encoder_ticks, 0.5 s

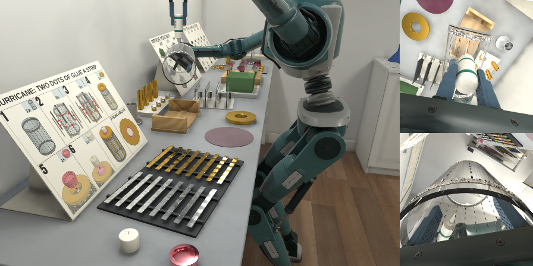R joints 60 26 -65 80 -32 58 -125, 466 58 218, -26 97 -1, -74 -21 -64, 82. L joints 138 25 -116 86 -48 93 -23, 448 120 367, -1 1 -100, 97 26 0, 29. Torso joints 369. Base. Camera 104 1245 459, 21 -89 -40, -97 -23 0
2728,2345,1304,2957,1686,2713,630,82,3614,2329,731,3023,1500,3105,1785,29,369,0,0,2048

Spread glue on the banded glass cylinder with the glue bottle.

2726,2344,1307,2957,1690,2714,629,110,3607,2296,743,2984,1508,3117,1787,25,369,0,0,2048
